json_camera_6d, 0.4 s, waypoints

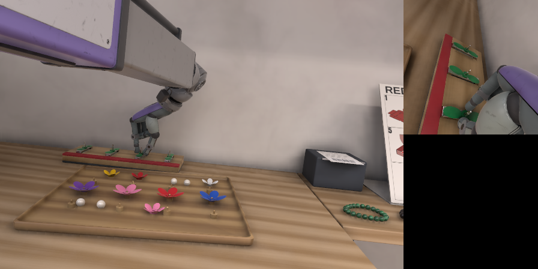R -155 39 825, -10 98 15, -89 -15 42, 0, tips 15 35 121, 16 63 122, 7 32 73, -8 29 67, -17 31 58. Base. Camera 225, 9 -98 -16
{"arm": {"position": [-0.155, 0.039, 0.825], "rotation": [-0.440, 0.096, -0.893, -0.892, -0.155, 0.424], "gripper": 0.000, "thumb": [0.015, 0.035, 0.121], "index": [0.016, 0.063, 0.122], "middle": [0.007, 0.032, 0.073], "ring": [-0.008, 0.029, 0.067], "little": [-0.017, 0.031, 0.058]}, "base": [0.000, 0.000, 0.000]}

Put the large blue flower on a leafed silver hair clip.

{"arm": {"position": [-0.155, 0.039, 0.825], "rotation": [-0.440, 0.096, -0.893, -0.892, -0.155, 0.424], "gripper": 0.012, "thumb": [0.015, 0.025, 0.121], "index": [0.015, 0.071, 0.122], "middle": [0.007, 0.034, 0.079], "ring": [-0.009, 0.029, 0.072], "little": [-0.018, 0.032, 0.067]}, "base": [0.000, 0.000, 0.000]}
